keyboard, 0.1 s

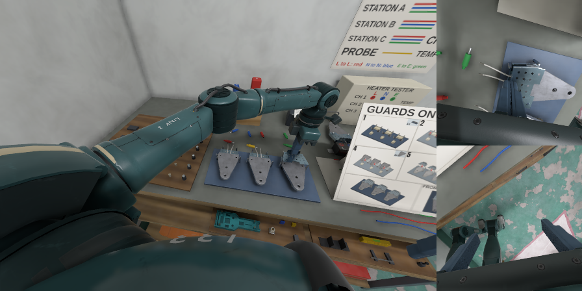R 434 341 36, 0 100 0, 87 0 -49, 110. L 283 382 384, -1 100 -2, -18 -2 -98, 0. Base. Head 29 43. Camera 450, 0 68 73, 100 0 0

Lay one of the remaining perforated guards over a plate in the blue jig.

-
